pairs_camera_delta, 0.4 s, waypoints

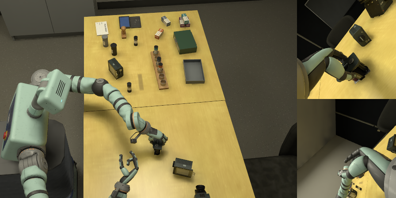R -91 232 1394, -31 -95 10, 94 -28 21, 18, tips 13 18 105, 13 61 106, 6 36 62. L 47 215 1653, 12 60 79, -99 1 15, 35, tips 13 -15 105, 18 -62 106, 4 -62 106. Camera 2258, 2 -60 -80

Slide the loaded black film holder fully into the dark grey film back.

R: position x=+0 y=+0 z=+0 grip=-1 thumb thumb_x=+0 thumb_y=-1 thumb_z=+0 middle middle_x=+0 middle_y=+0 middle_z=-1 | L: position x=+0 y=+0 z=+0 grip=-19 thumb thumb_x=+1 thumb_y=-15 thumb_z=-3 index index_x=-1 index_y=+10 index_z=-2 middle middle_x=+0 middle_y=+5 middle_z=-2
